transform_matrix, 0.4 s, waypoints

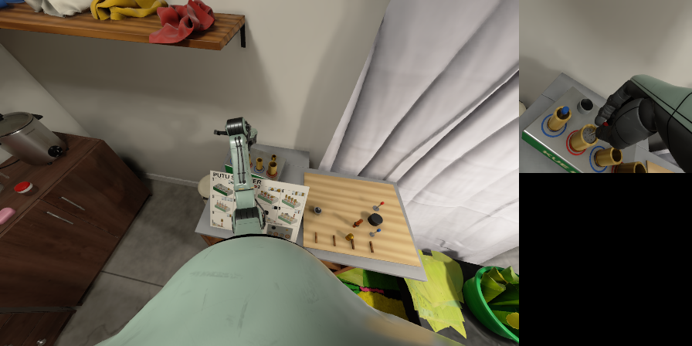R 756 40 992, 1 0 -100, 93 -36 1, 1, tips 20 45 148, 31 62 150, 7 68 150, -14 52 67. Base. Camera 104 28 1648, 60 -6 -80, -7 -100 2
matrix: 0.357 0.934 0.005 0.756 0.934 -0.357 0.000 0.040 0.002 0.005 -1.000 0.992; gripper: 0.001; thumb: 0.020 0.045 0.148; index: 0.031 0.062 0.150; middle: 0.007 0.068 0.150; ring: -0.014 0.052 0.067
base: 0.000 0.000 0.000

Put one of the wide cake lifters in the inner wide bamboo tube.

matrix: 0.357 0.934 0.007 0.756 0.934 -0.357 -0.001 0.040 0.002 0.006 -1.000 0.965; gripper: 0.000; thumb: 0.020 0.053 0.146; index: 0.030 0.060 0.148; middle: 0.007 0.062 0.147
